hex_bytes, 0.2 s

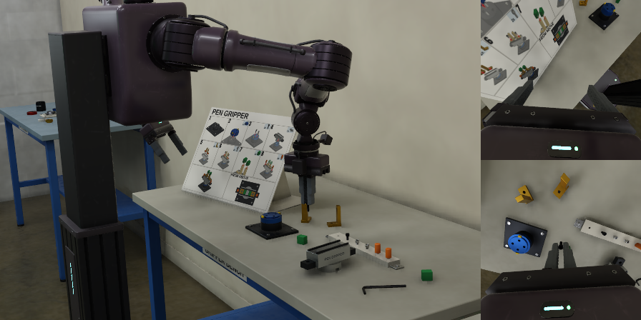R 150 518 1797, 0 100 0, 79 0 -62, 9. L -228 465 2179, 53 82 -22, -38 0 -93, 110. Base. Camera 621, -1 22 98, 100 5 0

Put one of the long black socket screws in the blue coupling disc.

7AC5CE7A8800800800FEF800800800800800800000800800800
